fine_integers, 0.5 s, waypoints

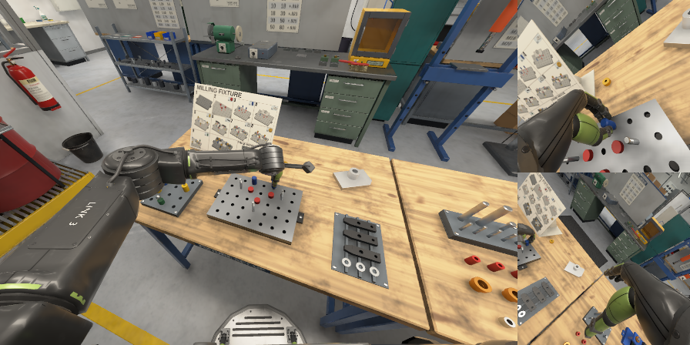R 310 -471 476, 0 0 -100, 100 0 0, 96, tips 15 -12 123, 21 106 124, 4 106 125, -13 107 122, -28 104 102. L 537 -71 68, -1 1 -100, -98 18 1, 10, tips 16 -34 125, 25 -58 125, 6 -61 126, -11 -43 55, -22 -42 51. Base. Head -1 46. Camera 103 -5 569, 69 -1 -72, -2 -100 0
31045,-47135,47555,-22193,-22189,-9,9600,1493,-1203,12306,2112,10564,12424,394,10632,12533,-1255,10668,12163,-2814,10435,10223,53714,-7141,6808,-20118,24094,172,1045,1572,-3385,12470,2459,-5800,12510,589,-6061,12557,-1055,-4329,5550,-2225,-4223,5056,0,0,0,-177,8042

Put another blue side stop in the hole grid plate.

31043,-47154,47549,-22202,-22200,-11,9600,1492,-1200,12307,2112,10562,12425,393,10631,12533,-1256,10666,12164,-2815,10434,10224,53729,-7143,5751,-20116,24094,170,0,1743,-5430,11734,2237,-4916,12200,553,-4902,12005,-1030,-4273,5558,-2167,-4178,5095,-7,-1,6,-179,8041
